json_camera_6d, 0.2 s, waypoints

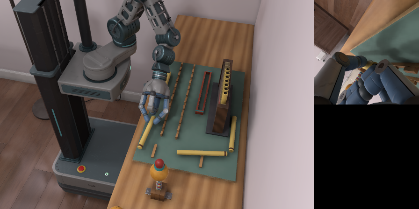R -24 58 1287, -19 98 -8, 95 17 -25, 12, tips 0 -12 157, -23 0 94, 0 19 158, 17 0 122. Base. Camera 1877, 1 -68 -73
{"arm": {"position": [-0.024, 0.058, 1.287], "rotation": [0.231, 0.122, 0.965, 0.954, 0.169, -0.249], "gripper": 0.012, "thumb": [0.000, -0.012, 0.157], "index": [-0.023, 0.000, 0.094], "middle": [0.000, 0.019, 0.158], "ring": [0.017, 0.000, 0.122]}, "base": [0.000, 0.000, 0.000]}

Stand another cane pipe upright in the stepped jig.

{"arm": {"position": [0.007, 0.031, 1.270], "rotation": [0.466, 0.109, 0.878, 0.869, 0.132, -0.477], "gripper": 0.000, "thumb": [0.000, -0.004, 0.153], "index": [-0.023, 0.000, 0.098], "middle": [0.000, 0.006, 0.152], "ring": [0.024, 0.000, 0.109]}, "base": [0.000, 0.000, 0.000]}
